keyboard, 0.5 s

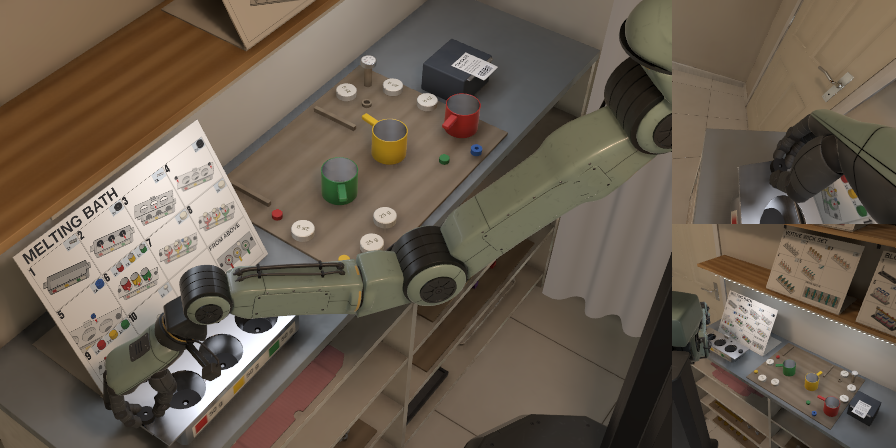R -305 1346 871, 0 100 -1, -97 0 -24, 15, tips 22 37 148, 33 73 150, 10 70 148, -14 49 73. Base. Camera 1422, 0 72 69, 100 0 0

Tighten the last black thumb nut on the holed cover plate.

> d1 e34 x15 thumb -1 -15 12 index 2 8 5 middle 1 7 5 ring 0 2 -6
